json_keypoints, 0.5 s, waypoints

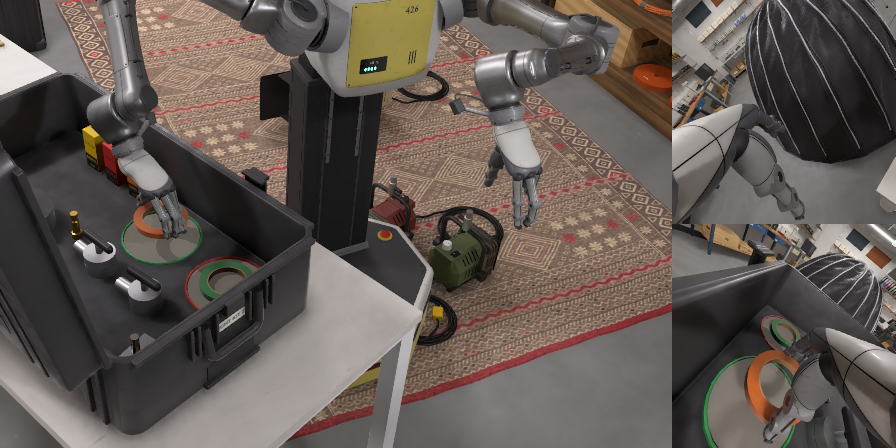R 284 -614 122, 5 1 -100, 94 33 5, 104, tips 9 -10 133, 25 112 135, 7 111 136, -11 107 131. L 690 -74 312, 0 0 -100, -100 0 0, 104, tips 9 10 133, 26 -112 135, 6 -113 135, -11 -43 71. Camera 1631 -963 1316, -65 37 -66, 44 89 7
{"right": {"points": [278.2, -615.6, 241.7, 225.7, -634.8, 118.8, 342.4, -594.2, 124.8], "thumb": [8.8, -9.7, 133.1], "index": [25.1, 112.4, 134.9], "middle": [6.6, 111.4, 135.7], "ring": [-11.3, 107.1, 131.2]}, "left": {"points": [690.7, -74.6, 431.9, 628.6, -74.4, 312.0, 752.3, -74.3, 311.8], "thumb": [8.7, 10.1, 133.0], "index": [25.8, -112.4, 134.9], "middle": [6.5, -112.6, 135.3], "ring": [-11.1, -43.4, 71.0]}}

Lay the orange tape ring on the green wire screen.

{"right": {"points": [273.7, -613.0, 228.2, 226.5, -629.8, 106.0, 330.5, -593.4, 110.6], "thumb": [6.9, 4.1, 136.0], "index": [23.9, 103.9, 137.7], "middle": [6.4, 106.6, 136.4], "ring": [-11.3, 107.3, 131.4]}, "left": {"points": [691.1, -74.5, 431.7, 629.1, -74.3, 311.8, 752.8, -74.3, 311.7], "thumb": [8.8, 9.9, 133.1], "index": [24.9, -112.5, 134.8]}}
